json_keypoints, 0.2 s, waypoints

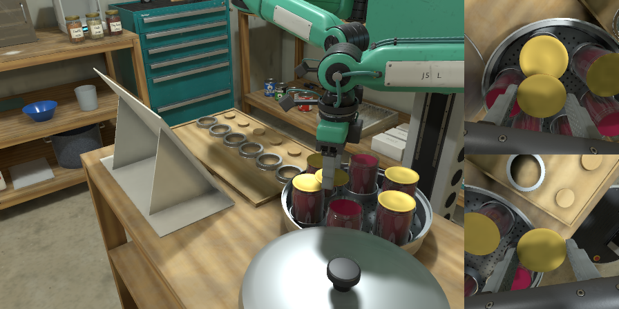R 495 72 918, -1 -1 -100, -74 -68 1, 64. L 635 188 918, 0 0 -100, -84 -54 0, 64. Base. Camera 1136 624 1326, -47 -74 -49, -83 56 -5
{"right": {"points": [495.6, 73.4, 1037.9, 525.4, 100.4, 917.4, 463.8, 43.9, 918.5]}, "left": {"points": [635.7, 188.9, 1037.7, 599.9, 165.9, 917.9, 670.8, 211.0, 917.5]}, "base": [0.0, 0.0, 0.000]}

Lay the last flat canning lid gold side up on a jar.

{"right": {"points": [497.2, 130.8, 1037.4, 526.5, 157.8, 917.2, 467.0, 102.9, 917.6]}, "left": {"points": [653.9, 232.5, 1037.4, 619.2, 210.3, 917.5, 688.4, 254.4, 917.4]}}
